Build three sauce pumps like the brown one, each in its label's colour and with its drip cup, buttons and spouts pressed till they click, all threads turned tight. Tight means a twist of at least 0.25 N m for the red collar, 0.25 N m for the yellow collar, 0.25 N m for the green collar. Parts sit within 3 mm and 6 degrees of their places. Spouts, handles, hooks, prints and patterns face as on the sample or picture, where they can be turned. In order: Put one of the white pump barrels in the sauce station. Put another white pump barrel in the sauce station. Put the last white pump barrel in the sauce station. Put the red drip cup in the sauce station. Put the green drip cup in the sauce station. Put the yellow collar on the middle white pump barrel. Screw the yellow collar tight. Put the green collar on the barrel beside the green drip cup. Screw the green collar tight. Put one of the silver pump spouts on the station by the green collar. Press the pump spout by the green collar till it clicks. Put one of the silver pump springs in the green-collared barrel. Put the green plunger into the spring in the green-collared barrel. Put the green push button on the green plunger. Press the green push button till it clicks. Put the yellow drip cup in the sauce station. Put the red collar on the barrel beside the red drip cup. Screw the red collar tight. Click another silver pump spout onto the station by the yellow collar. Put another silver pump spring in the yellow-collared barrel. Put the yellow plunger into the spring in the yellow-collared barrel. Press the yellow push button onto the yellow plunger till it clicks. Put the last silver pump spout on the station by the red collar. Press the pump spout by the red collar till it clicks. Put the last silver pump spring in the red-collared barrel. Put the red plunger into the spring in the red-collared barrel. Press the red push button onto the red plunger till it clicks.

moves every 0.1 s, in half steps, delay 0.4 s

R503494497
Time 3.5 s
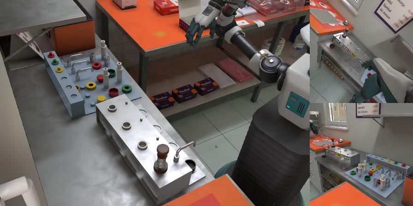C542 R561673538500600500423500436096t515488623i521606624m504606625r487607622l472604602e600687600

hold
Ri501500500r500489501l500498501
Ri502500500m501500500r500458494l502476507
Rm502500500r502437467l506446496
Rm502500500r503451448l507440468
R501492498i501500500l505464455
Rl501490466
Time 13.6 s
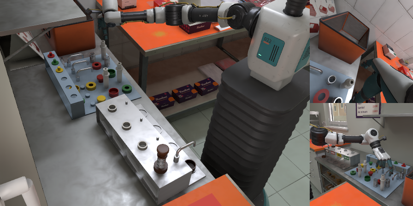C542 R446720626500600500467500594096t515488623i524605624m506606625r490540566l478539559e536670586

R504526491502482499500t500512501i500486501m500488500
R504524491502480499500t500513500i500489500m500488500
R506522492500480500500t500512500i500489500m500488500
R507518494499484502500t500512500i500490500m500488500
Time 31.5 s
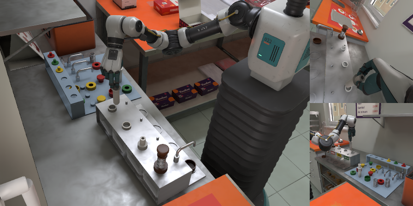C542 R475699487500600500485500401012t515535624i524562625m506562625r490543556l478541551e532692551

R521514463
R510508485
hold
hold
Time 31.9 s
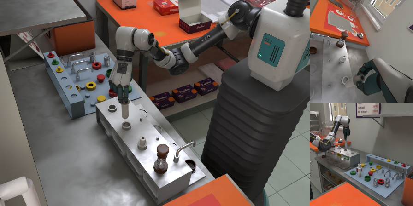C542 R484701470500600500483500401012t515535624i524562625m506562625r490543556l478542551e537700530

hold
hold
hold
R502496501
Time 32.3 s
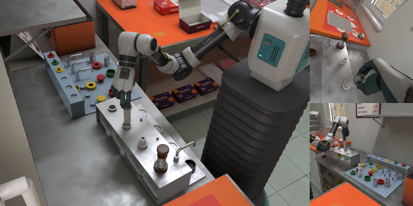C542 R485703468500600500483500402012t515535624i524561625m506562625r490543556l478542551e539702528

R501496502
hold
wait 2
R504500501496502501500
R504504501495502504500
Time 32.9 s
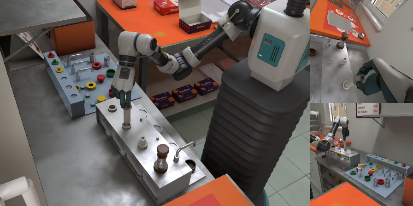C542 R485703468500600500483500401012t515535624i524561625m506562625r490543556l478542551e539701528

R503512503495500504500
R502514501
R502516499
R502514499
hold
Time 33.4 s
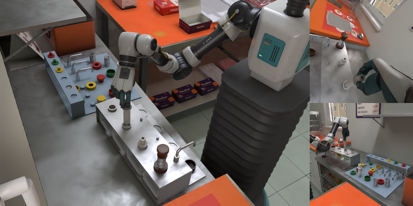C542 R485704468499600497482497402012t514535624i524561625m506562625r490543556l478542551e540703531

R504500499
hold
hold
hold
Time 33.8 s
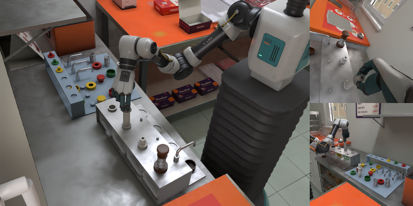C542 R485707469499600497482497402012t514535624i524561625m506562625r490543556l478542551e541704532

R502516499
R502536499
R504552501
R504554499
R504556499
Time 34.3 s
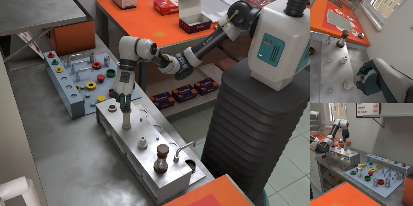C542 R485709468498600497482496402012t514535624i524561625m506562625r490543556l478542551e541704532

R502552499
R502538501t503518494m499489495
R502524501t502513496i499491497m499492497
R504510499t500505499i500497499m500497499
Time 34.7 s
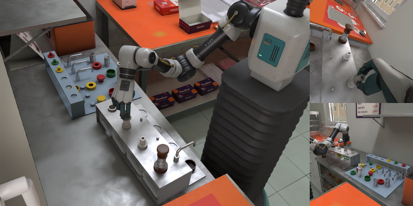C542 R485720468499600497482497402012t514535624i524561625m506562625r490543556l478542551e546708533

Rt499499500i500501500m501502500
Rt500497500i499504500m501504500
Rt500496500i499505500m500505500
R502498499t500491500i500509500m500509500r500498504l501498503
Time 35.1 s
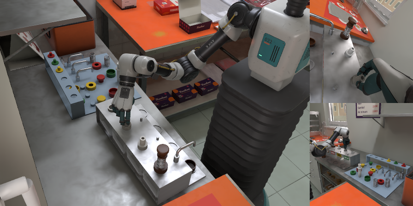C542 R485727469499600497482496402013t515534624i524561625m505562624r490543556l478542551e548710534

Rt500492500i500506500m500506500r500499504l501497504
Rm500502500r500498507l500499503
R502488499l500499502
R502468499r500500504l500500502
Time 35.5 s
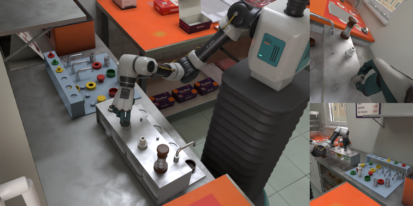C542 R485727469499600497482497402024t514528624i524568625m506569625r490542557l478542552e548710534

R501452504t501499500i500501500m500501500r500500502
R500452515500498500500r500500502l500500502
R495460535502496499500
R487464564500492500500r500500501l501500502
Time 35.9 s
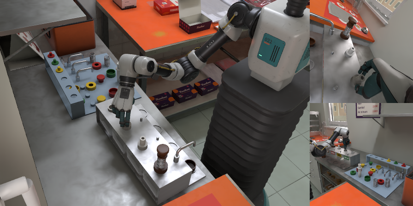C542 R485725469499600497482497402032t514523624i524571625m506571625r490540564l478539556e548709534

R482468588500490500500
R478474604500490500500
R477478609500490500500l500500501
R477484609500490500500
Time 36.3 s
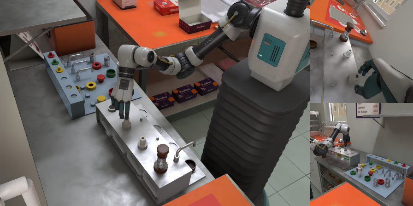C542 R483717475499600497485497401034t515522624i524572625m506572625r490540566l478539558e542705542

R475490609500490500500
R475498609500488500500
R474504607500486500500
R472508606502480499500
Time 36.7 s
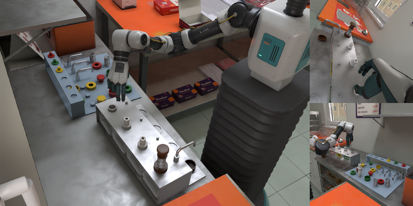C542 R477713497499600497492497400034t515523624i524572625m506572625r490540566l479540559e537690569

R472512606503476497500
R476514607503472497500
R485516606503472497500
R495516607504472499500
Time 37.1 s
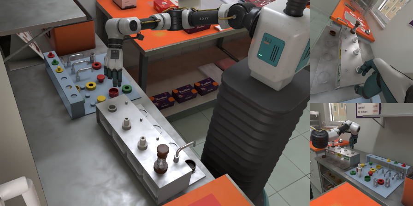C542 R470714522499600498505498400034t515523624i524572625m506572625r490540566l479540559e536672585

R506516609502476499500
R515516610502478499500
R519522609502482501500
R520526605502486501500
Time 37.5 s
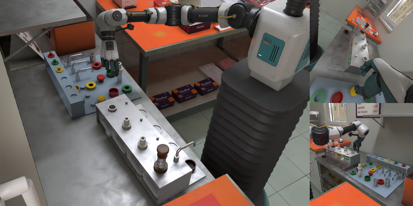C542 R467718541501600499522499402034t515522624i524572625m506572625r490540566l479540559e535669585

R521530594501492502500
R517530568500500500500
R512526540
R508514514
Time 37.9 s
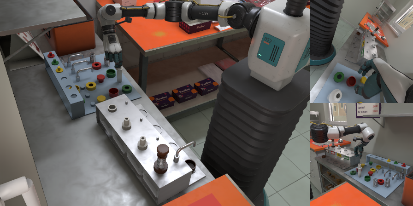C542 R469723564501600500534499406034t515522624i524572625m506572625r490540566l479540559e535665588

R506502500502502501500
hold
hold
hold
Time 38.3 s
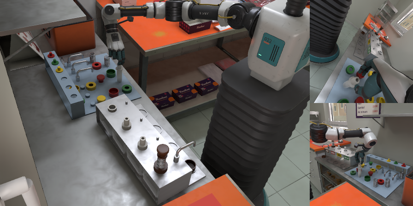C542 R470728574501600499534499406034t515522624i524572625m506572625r490540566l479540559e536665588

hold
hold
R507496496
hold
hold
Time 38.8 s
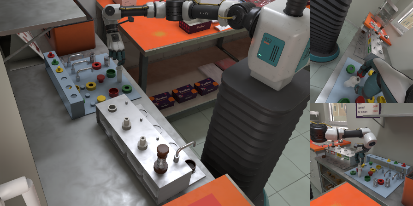C542 R470728574500600500534500406034t515522624i524572625m506572625r490540566l479540559e536665589

hold
R504508499
R504522499t500505500i500495500m500495500
R505528496t500511500i500489500m500489500
R503524497i500489500m500489500
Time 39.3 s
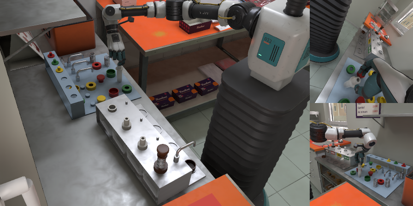C542 R471729574500600500534500406034t515522624i524572625m506572625r490540566l479540559e536664589

Rt500507500m500493500
R506502498t500504498i500498499m500499499
Rt501513496i499495498m500497498r500500497l500500498
Rt502521492i498491496m500493496
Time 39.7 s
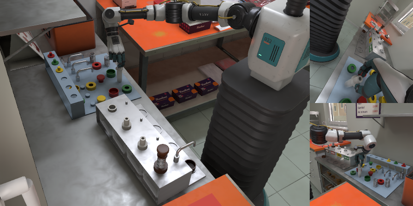C542 R470733574500600500534500406019t515530624i524564625m506564625r490540566l479540559e536669586

Rr500500497l501500497
Ri498489496m499491496r500500497
Rt502515495i499490497m499493497l501501498
Rt501511497i499491498m500494499r500500497l500501498
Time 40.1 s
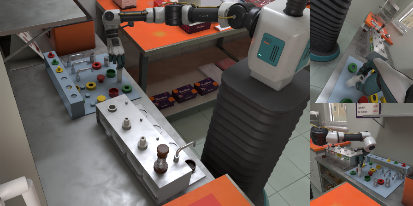C542 R470735574500600500534500406014t515533623i524562625m506562624r490540564l478540558e536669586

Rl500500498
Rt502512496m500495498r500501497l500500498
Rt502513496i499493498l500501498
R505490495
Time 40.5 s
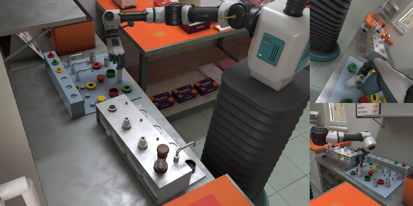C542 R470735574500600500534500406013t515534623i524562625m506561624r490540561l479540555e536669586

R504476491r499501498l500501498
R501462473
R495452445
R492446421500502500500t502514495i498492497r500501499
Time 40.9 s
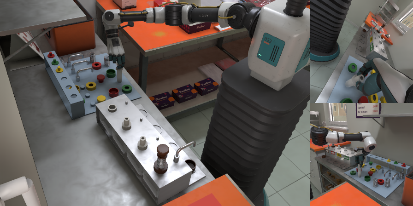C542 R470735574500600500534500406013t515533624i524562625m506561624r490541558l479541553e536669586

R489442403t502517495i498491497m500494498
R489442397500502500500t502519493i498489496m500493497
R490444393498502499500t502519493m500492497r500501500
R493446394498506499500
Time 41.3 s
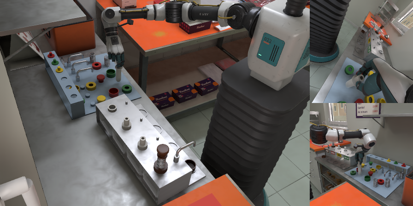C542 R469728567500600500534500406013t515533624i524562625m506561624r490542556l478542551e536666588

R496448393498510501500
R501448394501516502500
R505448393501524502500
R506452390501528502500
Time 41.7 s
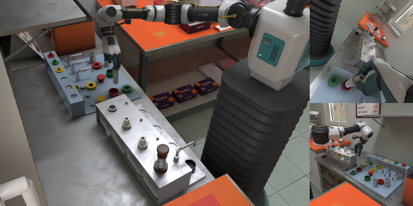C542 R467717546501600499532499405013t516533623i524562625m506561624r490543556l478542551e533670582

R508458390500524500500
R507466386500520500500
R507474386500518500500
R506488398498516501500
